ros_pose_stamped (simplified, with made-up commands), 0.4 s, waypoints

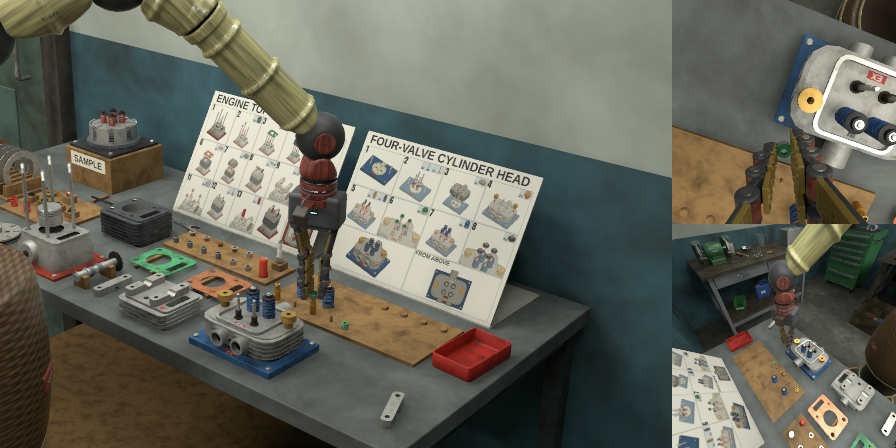R 651 116 122, -1 0 -100, -95 32 1, 13. Base. Camera 596 -1530 929, 5 92 -38, 100 -4 3
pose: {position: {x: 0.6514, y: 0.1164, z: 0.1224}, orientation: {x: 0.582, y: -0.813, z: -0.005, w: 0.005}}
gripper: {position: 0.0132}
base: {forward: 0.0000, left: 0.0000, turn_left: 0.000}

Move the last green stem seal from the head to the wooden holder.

pose: {position: {x: 0.7311, y: 0.1366, z: 0.0706}, orientation: {x: 0.582, y: -0.813, z: -0.002, w: -0.001}}
gripper: {position: 0.0001}
base: {forward: 0.0002, left: 0.0000, turn_left: 0.000}
